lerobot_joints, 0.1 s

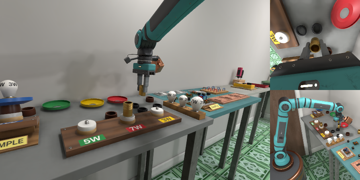R joints 10 12 97 0 71 73, 759 -118 848, 0 0 -100, 99 13 0, 32. Camera 226 237 978, 84 -50 -21, -50 -87 5
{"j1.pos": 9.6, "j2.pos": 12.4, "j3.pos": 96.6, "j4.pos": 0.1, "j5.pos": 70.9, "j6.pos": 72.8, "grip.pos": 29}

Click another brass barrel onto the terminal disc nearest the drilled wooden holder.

{"j1.pos": 9.9, "j2.pos": 6.2, "j3.pos": 103.6, "j4.pos": 0.0, "j5.pos": 70.3, "j6.pos": 72.5, "grip.pos": 1}
